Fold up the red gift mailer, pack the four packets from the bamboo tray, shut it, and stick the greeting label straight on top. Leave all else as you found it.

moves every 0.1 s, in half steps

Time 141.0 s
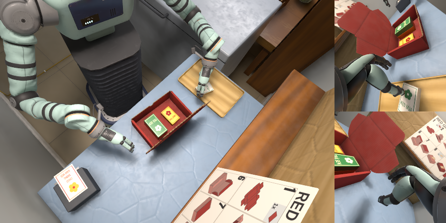C569 R478693286533593483582463457051t512507604i518572605m503572605e381687327 L558702357508599495517504598067t513501605i518421605m503421605e548686448

L522502517502464506500e490506511
L520500516502464506500e489506509
L520500516500464504500e490508506
L520502516502464503500e492508505
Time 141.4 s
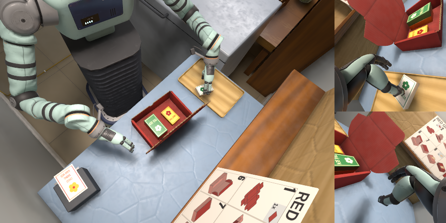C569 R478693286533593483582463457051t512507604i518572605m503572605e381687327 L563703361505600497489503599067t513501605i518421605m503421605e546687451

L521502518503462505500e492506503
L522500517502462506500
L521502518502464506500
L516502514500472504500
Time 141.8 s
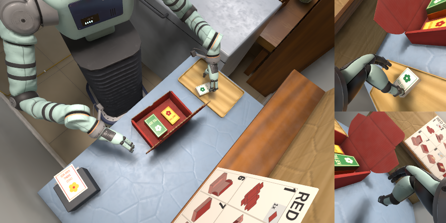C569 R478693286533593483582463457051t512507604i518572605m503572605e381687327 L568704364500600500462500592067t513501605i518421605m503421605e544688452

L506498506
hold
hold
L502524506502494499500
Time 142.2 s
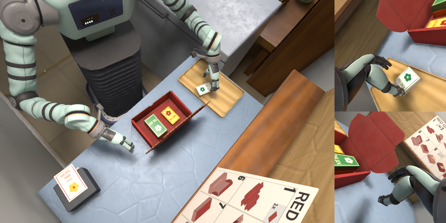C569 R478693286533593483582463457051t512507604i518572605m503572605e381687327 L569705365500600500458500591067t513501605i518421605m503421605e544688452

L504552510502488499500
L503556508
L500548504499496498500
L499542503
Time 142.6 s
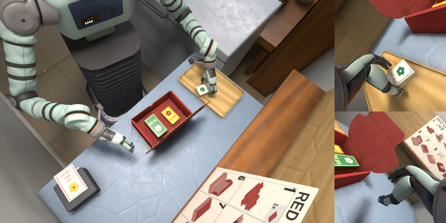C569 R478693286533593483582463457051t512507604i518572605m503572605e381687327 L570718366500600500453500588067t513501605i518421605m503421605e538692454

L499536503
L498520501500500500500
L498504501
hold
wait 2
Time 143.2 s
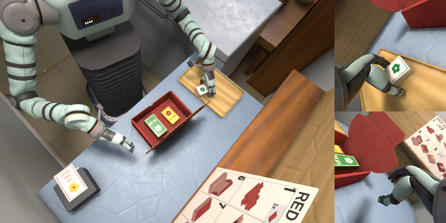C569 R478693286533593483582463457051t512507604i518572605m503572605e381687327 L570722366500600500453500588067t513501605i518421605m503421605e536693455

hold
hold
L501496502
Le497504495
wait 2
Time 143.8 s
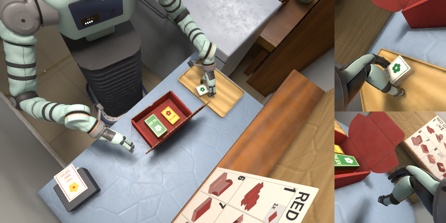C569 R478693286533593483582463457051t512507604i518572605m503572605e381687327 L570722366500600500453500588067t513501605i518421605m503421605e536694454

Lt500497500i500503500m500503500
Lt500495500i500506500m500505500
L498498501t500495500
Lt500495500i500506500m500505500
Lt500495500i500505500m500505500
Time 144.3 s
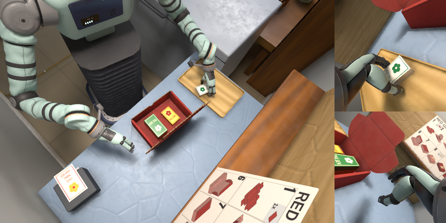C569 R478693286533593483582463457051t512507604i518572605m503572605e381687327 L570722366500600500453500588056t513496605i518427605m503426605e536694454

Lt500495500i500505500m500505500
Lt500496500i500505500m500505500
Lt500496500i500505500m500505500
Lt500499500i500501500m501500500
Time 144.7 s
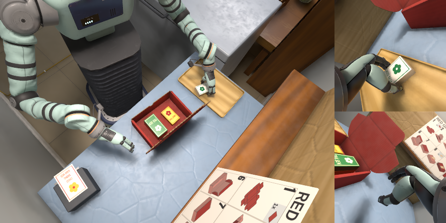C569 R478693286533593483582463457051t512507604i518572605m503572605e381687327 L570722366500600500453500588047t513492605i518433605m503432605e536694454

Lt500494500i500503500m500501500
Lt500488499i500506499m500502499
Lt500485498i500508499m500504499
hold
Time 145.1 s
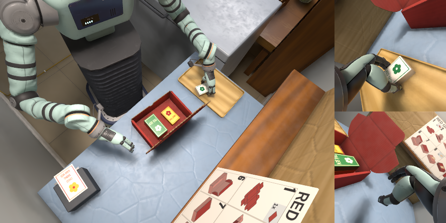C569 R478693286533593483582463457051t512507604i518572605m503572605e381687327 L570722366500600500453500588046t513490604i518433605m503431605e536694454

Lt501486498i499510499m500506499
L498492501
L498468501
L497444502
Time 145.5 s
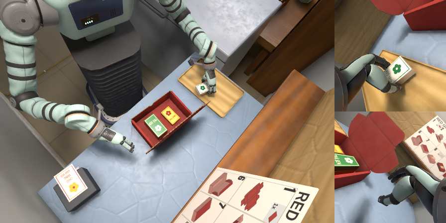C569 R478693286533593483582463457051t512507604i518572605m503572605e381687327 L570718366500600500453500588045t513490604i517433605m503432605e537693454

L492442498500504500500
L487450494500510500500
L479464492500522500500
L472476489500532500500
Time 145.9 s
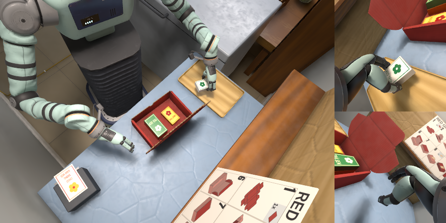C569 R478693286533593483582463457051t512507604i518572605m503572605e381687327 L566709365501600500465500594045t513490604i517433605m503432605e541690453

L466480488500536500500
L466480488501538502500e515490490
L464480488501538502500
L464480485498538501500
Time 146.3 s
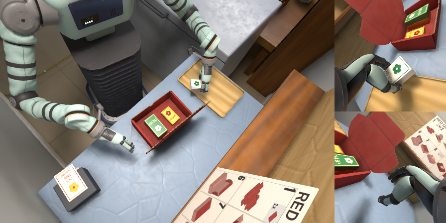C569 R478693286533593483582463457051t512507604i518572605m503572605e381687327 L559705361501600500493500600045t513490604i517433605m503432605e545687452

L465482487498538501500
L464482488501536502500
L465480487501536502500
L465480487500538500500
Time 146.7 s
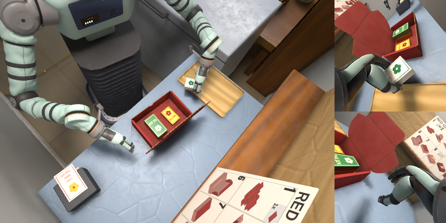C569 R478693286533593483582463457051t512507604i518572605m503572605e381687327 L551701358500600500521499598045t513490604i517433605m503432605e550684448

L466482484500538500500e511494469
L468484483498536501500
L465486479499534503500
L464490473501532502500
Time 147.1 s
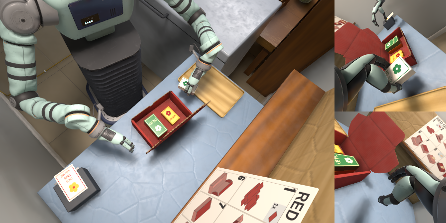C569 R478693286533593483582463457051t512507604i518572605m503572605e381687327 L544699354500600500547500588045t513490604i517433605m503432605e552682441

L457496451500530500500
L446500430500530500500e490504414
L441504419500530500500e480506401
L444508415500528500500
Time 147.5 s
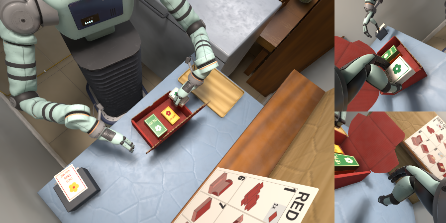C569 R478693286533593483582463457051t512507604i518572605m503572605e381687327 L532700338500600501567499575045t513490604i517433605m503432605e551682424

L450508425497526499500
L460506440497522499500
L477502467
L492498491
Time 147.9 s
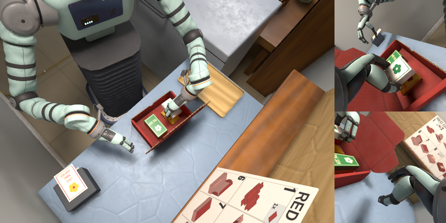C569 R478693286533593483582463457051t512507604i518572605m503572605e381687327 L525702327500600501575499566045t513490604i517433605m503432605e546680409

hold
hold
hold
hold
L498518501500502500500
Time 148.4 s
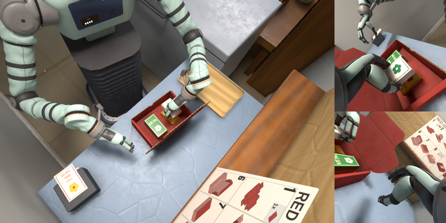C569 R478693286533593483582463457051t512507604i518572605m503572605e381687327 L525702327500600500575500566045t513490604i517433605m503432605e546681409

L498540501
L498548501
L499548503e474524504
L499538503
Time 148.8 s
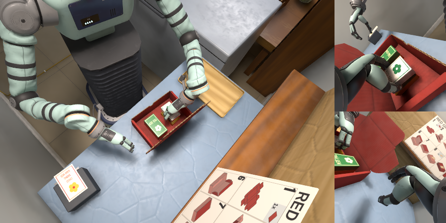C569 R478693286533593483582463457051t512507604i518572605m503572605e381687327 L525713327500600500576500565045t513490604i517433605m503432605e542685410

L498524501
L498510501
hold
hold
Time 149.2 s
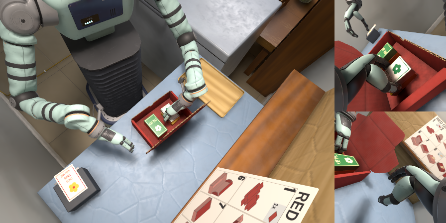C569 R478693286533593483582463457051t512507604i518572605m503572605e381687327 L525716327500600500576500565045t513490604i517433605m503432605e540687411

Re488482481 Lt501477496i500515498m500508499
Re468450457 Lt502466491i500522495m500512497
Re462428444 Lt502465491
Re467420445 Lt503465490i500523494m501513497
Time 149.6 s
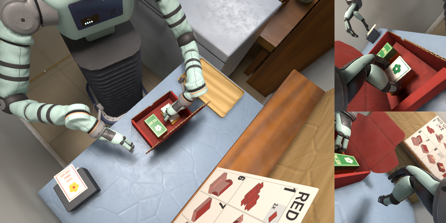C569 R478693286533593482582463457051t512507604i518572605m503572605e375678320 L525716327500600500576500565044t512490604i518434605m503433605e540687411

R499496503e477418448
Re484418453 Lt503465490
Re490418459
R503494508498500497500t500496500i500503500m500503500e497440473 Lt502476495i499515497m500509498
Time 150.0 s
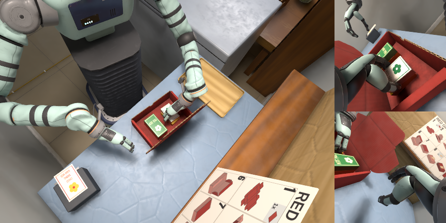C569 R478693286533593482582463457051t512507604i518572605m503572605e371660310 L525716327500600500576500565044t512490604i519434605m504433605e540687411

R514486529492502488500t500491500i500509500m500509500e504500500 Lt500494500i500504500m500502500
R527480549487504480500t500486500i500514500m500514500e511556521 Lt500501500i500499500m500499500
R533476560484508475500t500485499i500512499m500515500e521582536 Lt500501500i500498500m500498500
R534474561482510471500i500508499e527588547 L501490502t500501500i500498500m500498500
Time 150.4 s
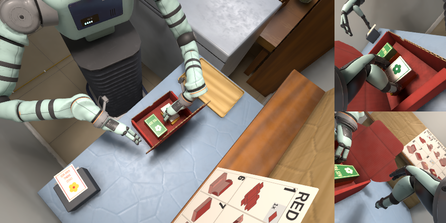C569 R484689295544586473575449458078t512494604i518586605m503585606e373668313 L525716327500600500576500565048t512492605i519432605m504431605e540687411

R536474560482508471500i500503499e533588555 L499466503t500502500i500498500m500498500
R536476560480508472500e537586562 L497442507t500506500i500494500m500494500
R534476561480510472500e540580567 L497432507t500506500i499493500m500493500
R534476561482510471500e544572569 L502434511t500504500m500496500
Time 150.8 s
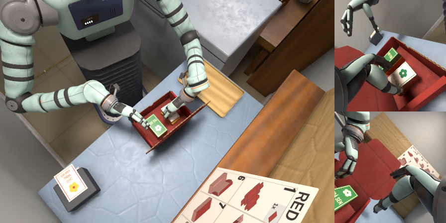C569 R492684307558570459559429462080t512489603i518588605m503590605e381686326 L525706327500600500576500565058t512497605i519426605m504426605e544683410

R536478560482510471500e545562571 L513448525
R536478560480510472500 L527464539
R534478561480508472500 L543478553t500499500
R535478558480508472500 L549486561
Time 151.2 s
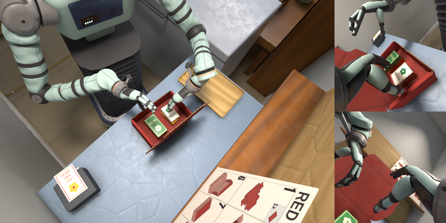C569 R500679320567550446540414470080t512489603i518588605m503590605e390698341 L531698335500600500576500565061t512498605i518424605m504424605e551679416

R533480555484508475500e545526552 L544488555
R525484543487506480500 L533490541
R511490521492504488500 L515494519
R502494506
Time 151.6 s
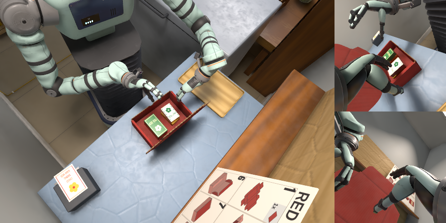C569 R506675328571534438526406477080t512489603i518588605m503590605e398702350 L538696344500600500576500565061t512497605i518424605m504424605e555677425

L497498499
hold
hold
hold
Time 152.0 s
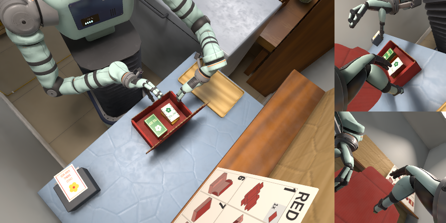C569 R506675328571534438526406477080t512489603i518588605m503590605e398702350 L538696344500600500576500565061t512497605i518424605m504424605e555677425

R496496500
hold
hold
hold
E496499
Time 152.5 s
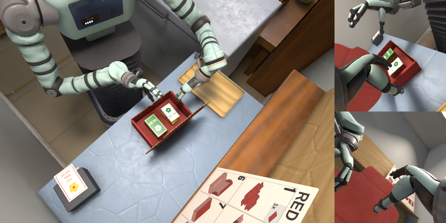C569 R506675328571534438526406477080t512489603i518588605m503590605e398702350 L538696344500600500576500565061t512497605i518424605m504424605e555677425

E476498
E445496
E415495
E399494
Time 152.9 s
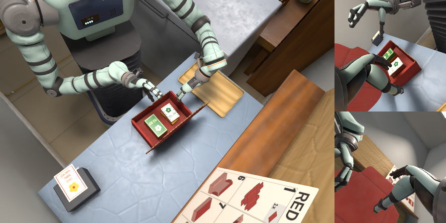C569 R506675328571534438526406477080t512489603i518588605m503590605e398702350 L538696344500600500576500565061t512497605i518424605m504424605e555677425

E404494
E429495
hold
hold
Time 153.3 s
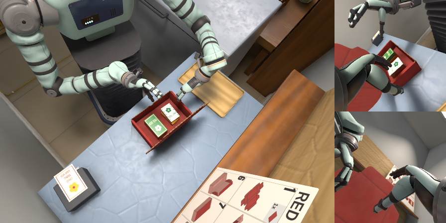C569 R506675328571534438526406477080t512489603i518588605m503590605e398702350 L538696344500600500576500565061t512497605i518424605m504424605e555677425

hold
hold
hold
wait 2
R519484474 L505490503498486508500t500495500i500506500m500506500e494510508
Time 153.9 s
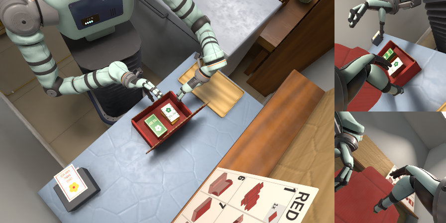C569 R506675328571534438526406477080t512489603i518588605m503590605e398702350 L538696344500600500576500565061t512497605i518424605m504424605e555677425

R543470447 L513484506497472516500t500489500i500511500m500511500
R556462434 L516484508497468521500t500489500i500512500m500512500
R561460427e560464449 L518484509497468521500t500489500i500507500m500505500
R555466431e555462451 L516484508496468518500t500497500i500505500m500505500
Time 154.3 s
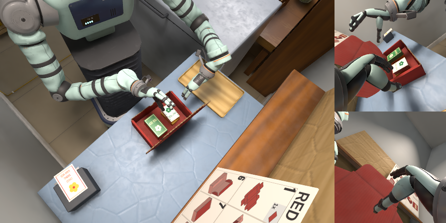C569 R516669316571534438526406477080t512489603i518588605m503590605e410696341 L541693345488599497561510579040t512488605i518435605m504435605e554680430

R547476438e547466463 L514482507496468518500t500497500i500503500
R541490447e540470472 L514482507498468519500m500502500
R538502454 L514484509498468519500t501488498i500508499m500504499
R523512471 L514484509496468518500t500498500i500501500m500501500
